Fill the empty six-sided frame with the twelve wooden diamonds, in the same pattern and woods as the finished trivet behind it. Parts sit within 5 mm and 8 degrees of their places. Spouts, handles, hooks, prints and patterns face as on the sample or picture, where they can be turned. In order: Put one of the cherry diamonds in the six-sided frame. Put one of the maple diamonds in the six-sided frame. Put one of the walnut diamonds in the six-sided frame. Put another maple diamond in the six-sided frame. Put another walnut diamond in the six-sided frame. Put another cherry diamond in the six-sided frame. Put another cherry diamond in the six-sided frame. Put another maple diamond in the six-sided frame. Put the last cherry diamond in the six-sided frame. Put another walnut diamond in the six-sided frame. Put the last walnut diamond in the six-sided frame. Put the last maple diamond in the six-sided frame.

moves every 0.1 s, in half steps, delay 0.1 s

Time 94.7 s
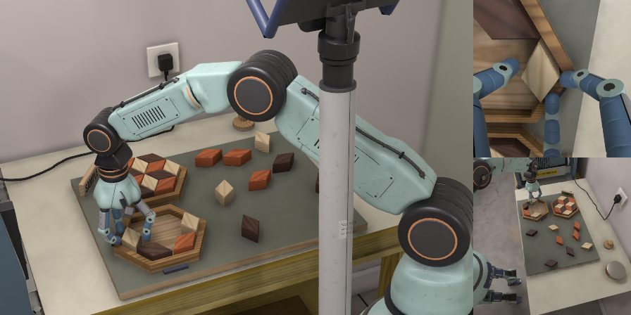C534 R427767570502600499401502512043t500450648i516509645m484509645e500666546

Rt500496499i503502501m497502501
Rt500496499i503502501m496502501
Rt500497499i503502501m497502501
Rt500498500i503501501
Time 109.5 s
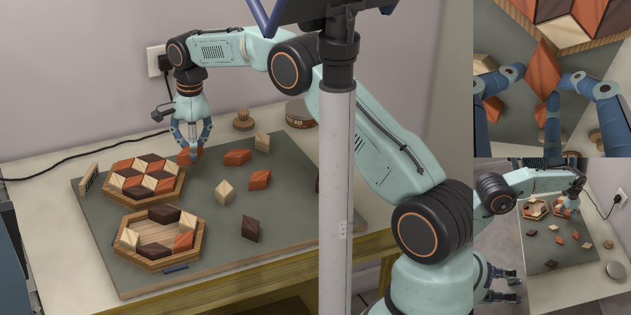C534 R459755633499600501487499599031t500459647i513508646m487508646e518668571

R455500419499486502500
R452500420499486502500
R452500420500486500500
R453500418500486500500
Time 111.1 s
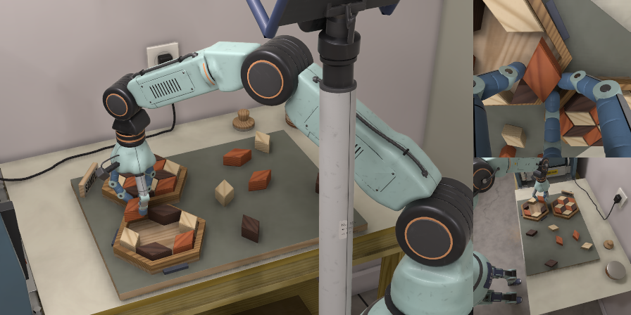C534 R433758589499600500461500592032t500459647i513508645m487508646e506662553

R497518503
R500524500
R500526500
R500524500
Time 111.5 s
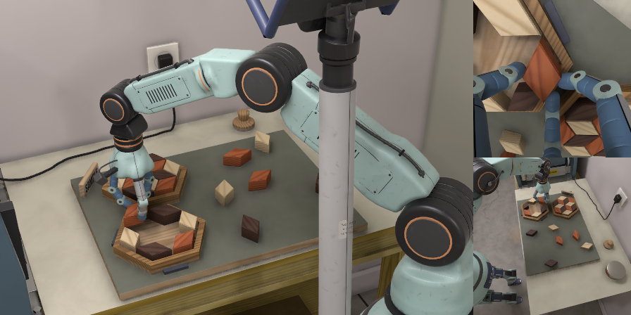C534 R433763589501600498461502592032t500459647i513508645m487508646e504667554

R500522500
R500516500
R500512500
hold
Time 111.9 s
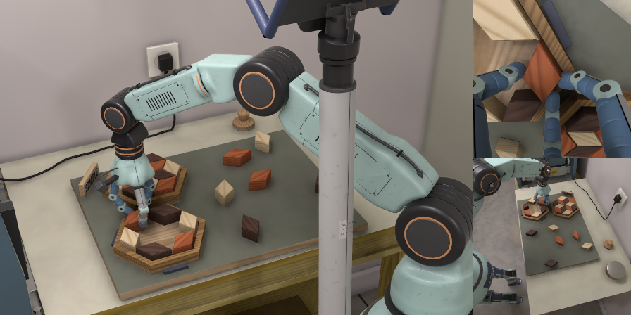C534 R433767589501600498461502592032t500459647i513508645m487508646e503669555

hold
R500502500
Rt500494501i502501500m498501500
hold
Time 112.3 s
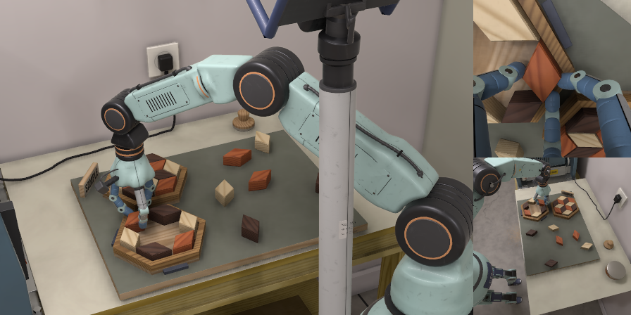C534 R433767589501600498461502592032t500459647i513508645m487508645e503669555

Rt500494501
Rt500494500i502501500m498501500
Rt500495500
Rt500496500m498501500
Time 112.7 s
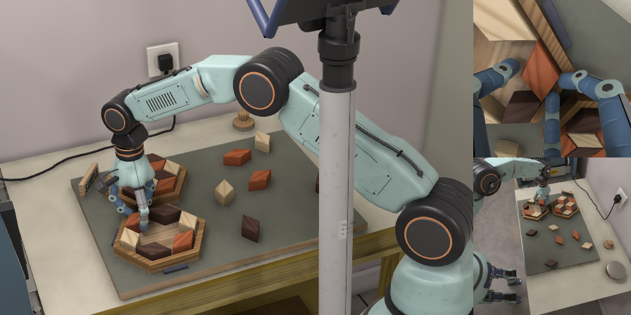C534 R433767589501600498461502592040t500449648i514508645m486509645e503669555

Rt500496500i502501500
Rt500497499m498501500
Rt500497499
Ri502501500m498501500
Ri502501500m498502500
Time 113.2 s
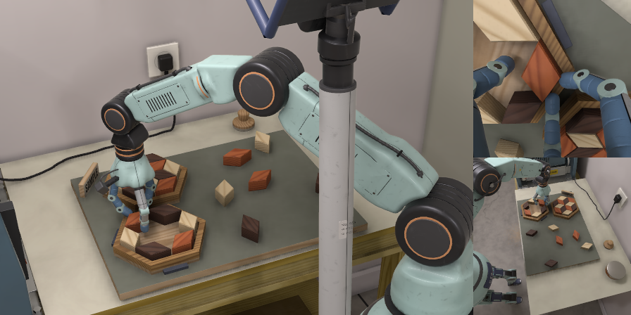C534 R433767589501600498461502592045t500445647i516509645m484510645e503669555

Ri503502501m497502501
Ri503502501m497502501
R500498500m497502501
R500492500i503502501m497501501
R502480504i503502501m497501501
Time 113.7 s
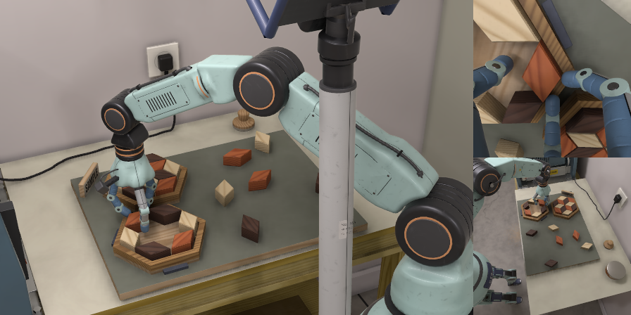C534 R433767589501600498461502592051t500444647i519511645m481512645e503669555

R511466514500496500500i502501501
R523462529500492500500
R541476551500488500500
R554490567500484500500
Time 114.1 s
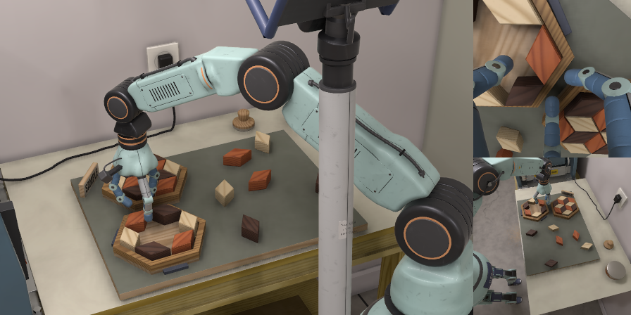C534 R436760594501600498457502590054t500444647i521513646m479513646e507665557

R560498575500484500500
R562498579500484500500
R564500580502484501500
R562500579502484501500
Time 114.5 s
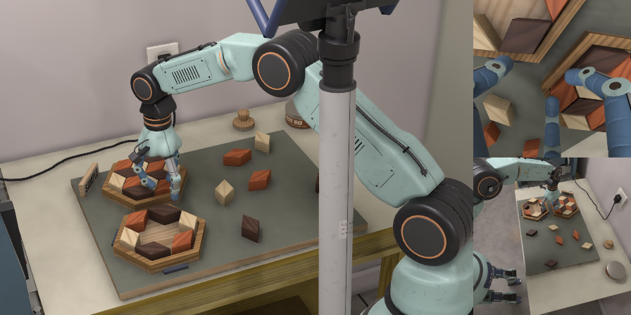C534 R450759611501600498446502584054t500444647i521513646m478513646e514663564

R564500580500482500500
R564500577501484498500
R564500577503484500500
R561500578502484501500
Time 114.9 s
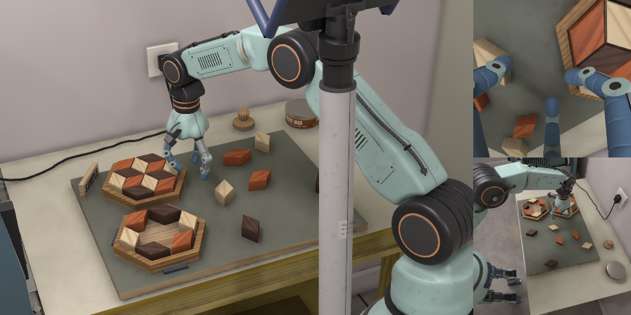C534 R464759628501600499436501577054t500444647i521513646m478513646e521665572

R562504579500484500500
R562508579500484500500
R557514572502484501500
R549516560502486501500
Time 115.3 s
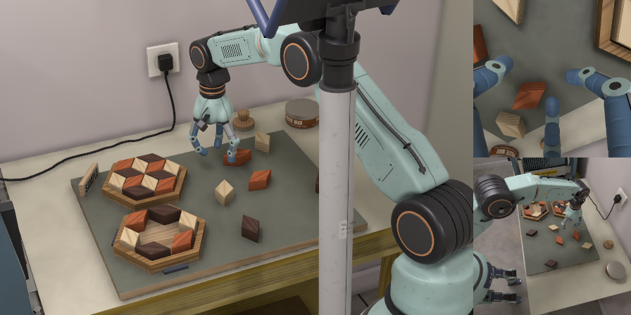C534 R478760645500600499427501568054t500444647i521513646m478513646e527670581

R533514539501490498500
R515508520501494498500
R503502505
hold
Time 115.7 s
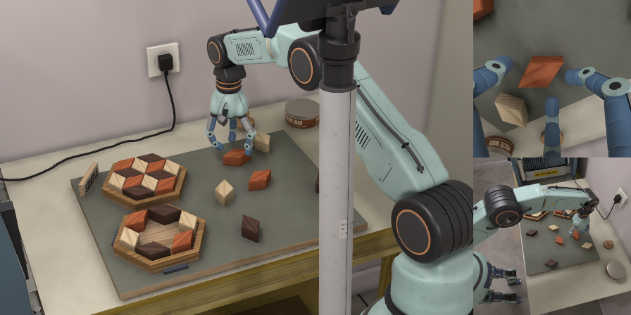C534 R484763652500600500423500563054t500444647i521513646m478513646e529673583

R500500500
hold
R500504500t500509500i496498500m503498500
R499512502t500513500
R499522502t500512500i496497500m503498500
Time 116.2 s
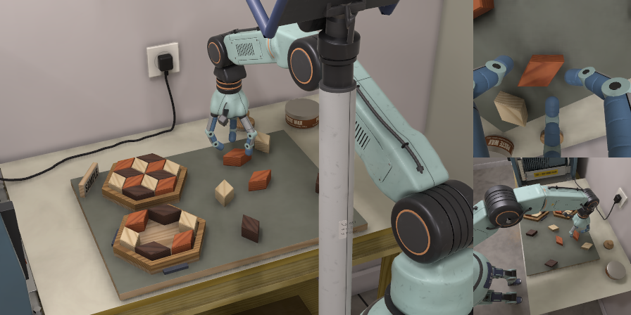C534 R484763653500600500423500563049t500449647i520512646m480512646e529674584

R499530502t500512500i496497500m504498500
R500530500502500501500t500512500
R500518500m503498500
R500510500t500503499i497497498m502497499
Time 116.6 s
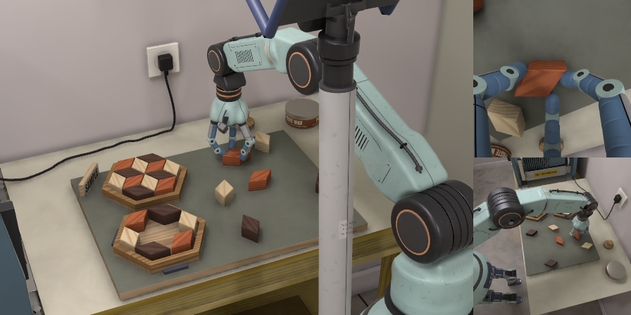C534 R483769653500600500423500563036t500461647i516511647m483511646e528676585

Rt500505498i494494496m505495497
R499508502
Ri497495498m503496498
hold
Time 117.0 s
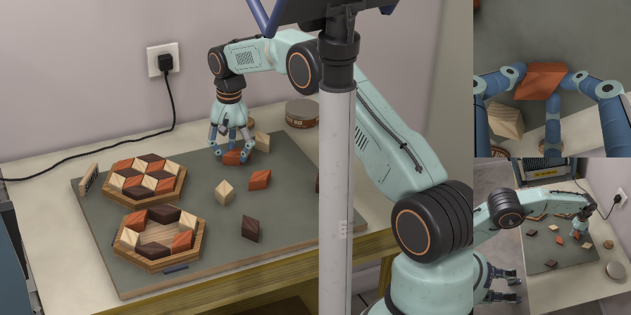C534 R483770653500600500423500563033t500460647i513509645m485510645e528676585

hold
R500500500
R498494499i499495499m501496499
R496482492500498500500
R489460478500494500500
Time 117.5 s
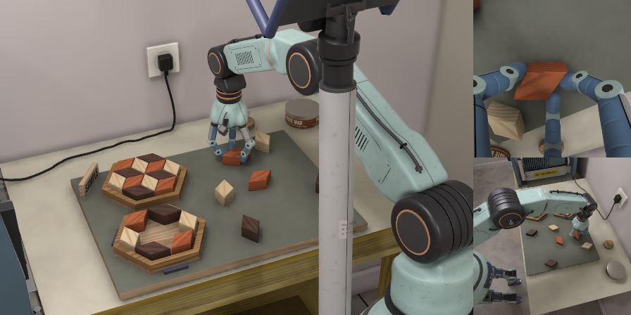C534 R483769653500600500422500563033t500460647i514509645m486510645e528675584

R480444461500490500500
R468442441500488500500
R460452426500486500500
R456472418500484500500
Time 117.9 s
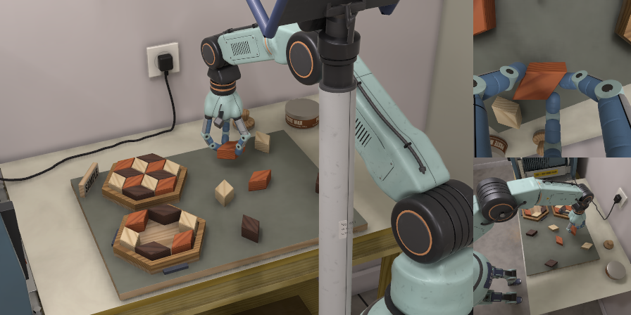C534 R479759645500600501419499558033t500460647i514509645m485510645e528666578

R456488415500484500500i499494499m500496499
R456498415499486502500
R454500417499486502500
R456500418500484500500
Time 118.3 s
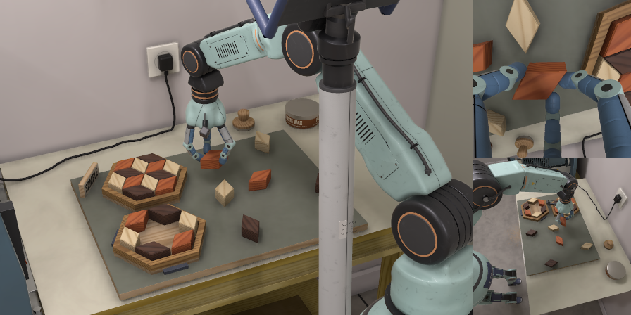C534 R468755624499600501412499547033t500460647i514508646m485509645e524656566

R456500418500484500500
R456498418499486502500
R456500418499486502500
R456500418500484500500
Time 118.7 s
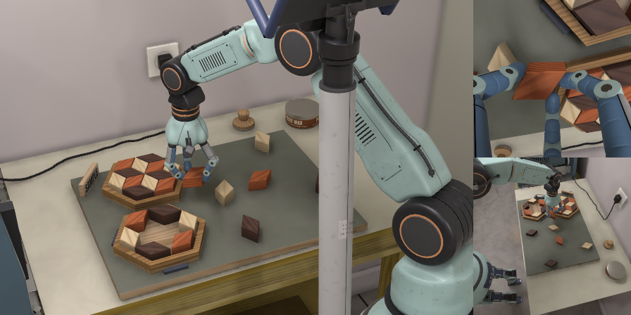C534 R459755608498600501407498538033t500460647i514508646m485509645e521652560

R456500418500484500500
R456500418499486502500
R457500416499486502500i499495499m499496500
R457502416500484500500
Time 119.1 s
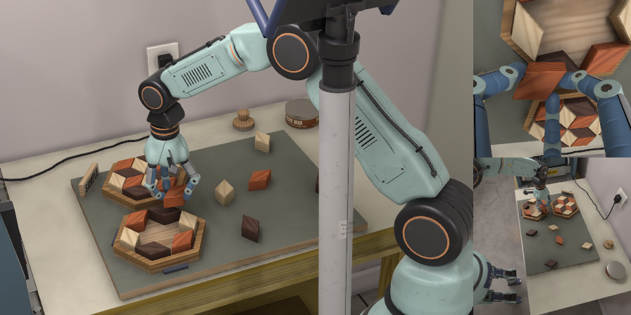C534 R449755590498600501404498527033t500460647i514508646m485509645e517650552

R456504418500484500500
R458508425499486502500
R466510437499486502500
R479506460499490502500
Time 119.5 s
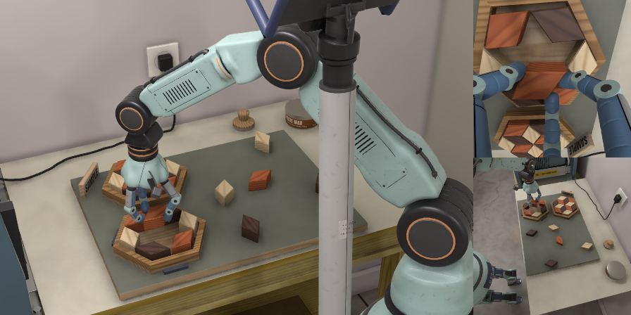C534 R440756572498600501401497516034t500459647i514508646m485509646e512650544

R488504480
R495502493500498500500
hold
hold
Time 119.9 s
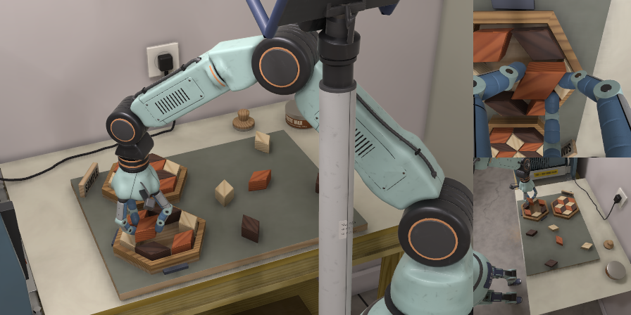C534 R437757566497600501401497510034t500459647i514508646m485509646e510651542

R500504500497500497500
R499508502495502496500
R499512502495502496500
R499516502
